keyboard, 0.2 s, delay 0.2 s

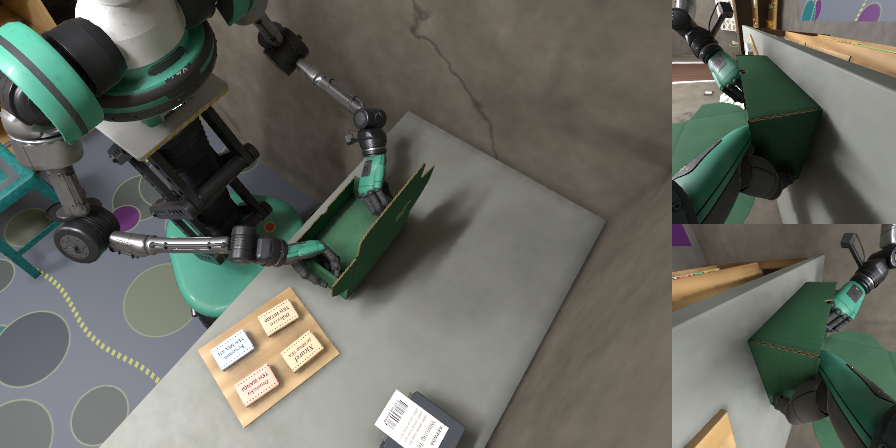R -13 925 356, 56 64 -53, 62 10 78, 6, tips 17 38 123, 20 59 124, 4 58 125, -13 57 121, -27 57 109. L 140 924 545, 63 65 -43, 60 -6 80, 5, tips 17 -40 123, 21 -59 125, 4 -60 124, -12 -59 121, -28 -59 109. Base. Camera 1755, 1 88 48, 100 -1 0

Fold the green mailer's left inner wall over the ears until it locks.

R> r3 w1 z5 thumb 0 -3 -1 index 0 3 0 middle 0 3 -1 ring 0 4 0 little 0 4 0 L> r4 index 1 0 0 middle 0 1 1 ring 0 -1 0 little 0 -1 0
